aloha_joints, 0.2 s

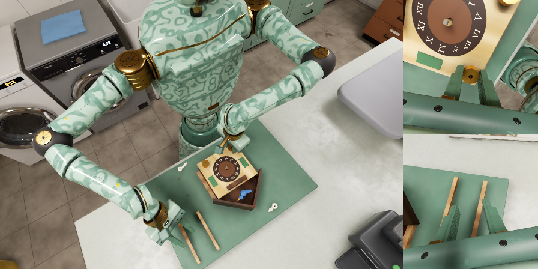R joints 93 75 -100 107 -117 44 4, 546 -357 97, 60 25 -76, 39 -92 0, 39. L joints 101 2 -100 99 -116 95 -12, 371 -62 92, 0 0 -100, -99 -17 0, 25. Torso joints 335. Base. Camera 617 -284 808, -43 19 -88, 52 85 -7
[1.762, 0.032, -1.748, 1.733, -2.033, 1.662, -0.213, 0.23, 1.619, 1.313, -1.741, 1.870, -2.040, 0.760, 0.069, 0.36, 0.335, 0.000, 0.000, 0.000]

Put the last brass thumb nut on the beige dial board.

[1.808, 0.021, -1.803, 1.732, -1.963, 1.592, -0.719, 0.00, 1.619, 1.311, -1.741, 1.869, -2.040, 0.762, 0.068, 0.36, 0.335, 0.000, 0.000, 0.000]
